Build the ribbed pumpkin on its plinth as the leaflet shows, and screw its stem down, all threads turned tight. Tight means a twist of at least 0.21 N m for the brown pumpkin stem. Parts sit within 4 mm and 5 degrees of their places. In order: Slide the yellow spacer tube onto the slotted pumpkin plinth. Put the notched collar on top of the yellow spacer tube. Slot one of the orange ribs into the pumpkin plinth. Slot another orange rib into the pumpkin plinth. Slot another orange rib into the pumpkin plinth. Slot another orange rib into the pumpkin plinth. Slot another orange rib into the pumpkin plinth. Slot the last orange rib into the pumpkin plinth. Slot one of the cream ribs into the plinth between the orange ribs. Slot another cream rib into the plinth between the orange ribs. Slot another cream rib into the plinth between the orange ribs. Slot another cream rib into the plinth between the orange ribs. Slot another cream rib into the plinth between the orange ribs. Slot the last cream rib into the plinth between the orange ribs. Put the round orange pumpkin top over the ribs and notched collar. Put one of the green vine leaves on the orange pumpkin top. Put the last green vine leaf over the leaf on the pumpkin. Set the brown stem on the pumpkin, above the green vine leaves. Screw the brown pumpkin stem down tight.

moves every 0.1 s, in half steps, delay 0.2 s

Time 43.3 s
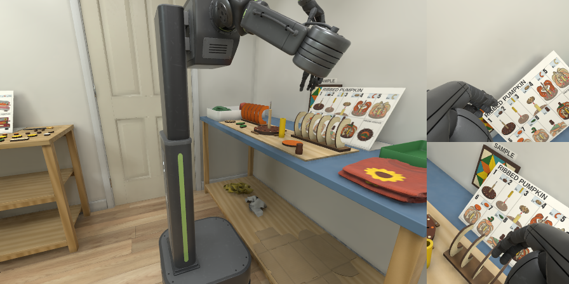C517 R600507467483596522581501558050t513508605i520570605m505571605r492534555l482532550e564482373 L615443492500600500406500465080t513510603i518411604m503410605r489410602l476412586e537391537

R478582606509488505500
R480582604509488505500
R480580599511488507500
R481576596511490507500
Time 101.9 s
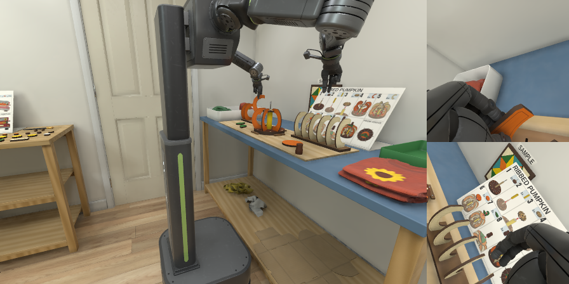C517 R617507457500600500562500578044t513511604i520568605m505568606r491534555l482533550e573462370 L580522598497600503454501411000t512467604i521455605m505454605r492465548l482466543e507441593

Re500502500 L524500436498582497500e479512506
L524500436498582497500
L523498439498582497500
L525500438498582497500
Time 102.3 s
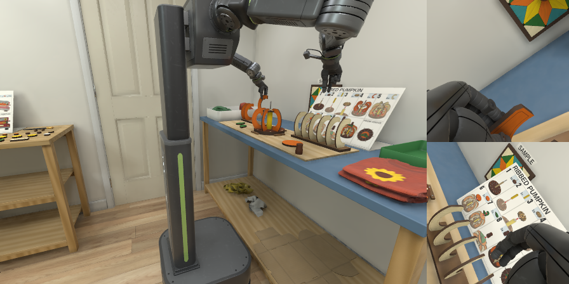C517 R617506457500600500562500578044t513511604i520568605m505568606r491534555l482533550e573462370 L585522587499600504417502444000t512467604i521455605m505454605r492465548l482466543e502443594

L525500438498582497500e515498496
L525500438497582500500e519502495
L525498438497582500500e529502492
L526498439496582498500e540502489
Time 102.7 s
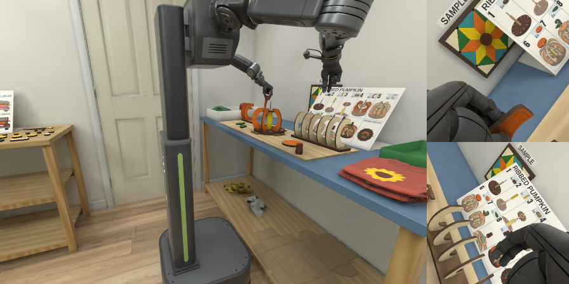C517 R617506457500600500562500578044t513511604i520568605m505568606r491534555l482533550e573462370 L589522575502600503400502492000t512467604i521455605m505454605r492465548l482466543e502443594

L528498438496582498500
L528498438496582498500
L528498435495582496500
L527498434493582498500
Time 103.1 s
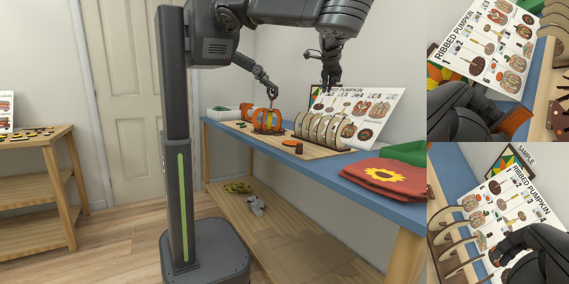C517 R617507457500600500562500578044t513511604i520568605m505568606r491534555l482533550e573462370 L594522564502600501409501541000t512467604i521455605m505454605r492465548l482466543e508443593

L525498435496582498500
L525498435496582498500t506466479i494520489m498518488r500499499l500499499e574540455
L525498435497582500500e585530444
L527498436497582500500e594524432
